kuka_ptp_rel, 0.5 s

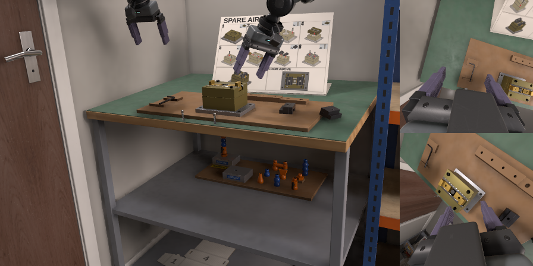R joints 6 37 -54 99 -46 -32 55, 252 -75 134, -2 46 -89, 73 -60 -33, 66. L joints -44 9 -1 127 -1 -61 15, 258 270 222, 37 4 -93, 11 -99 0, 94. Torso joints 713. Base. Camera -798 -549 341, 80 50 -32, 51 -86 -6

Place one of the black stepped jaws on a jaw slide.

R: PTP_REL {A1 -6.12, A2 -3.45, A3 13.53, A4 -5.61, A5 -6.89, A6 -1.24, A7 40.61}
L: PTP_REL {A1 0.04, A2 -0.01, A3 0.08, A4 0.00, A5 -0.11, A6 -0.02, A7 0.05}
